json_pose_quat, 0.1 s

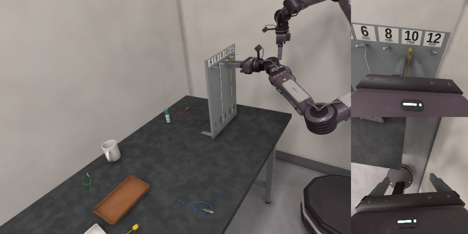R 466 -231 337, 0 0 -100, 0 -100 0, 110. L 696 1 368, 97 -26 0, -26 -97 0, 24. Base. Camera 458 1138 736, 42 -76 -49, -90 -40 -16
{"right": {"position": [0.466, -0.231, 0.337], "rotation": [0.000, -1.000, 0.000, 0.001], "gripper": 0.110}, "left": {"position": [0.696, 0.001, 0.368], "rotation": [0.093, 0.702, -0.091, 0.700], "gripper": 0.024}, "base": [0.000, 0.000, 0.000]}

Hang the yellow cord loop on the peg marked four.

{"right": {"position": [0.467, -0.231, 0.337]}, "left": {"position": [0.696, 0.001, 0.367], "gripper": 0.000}}
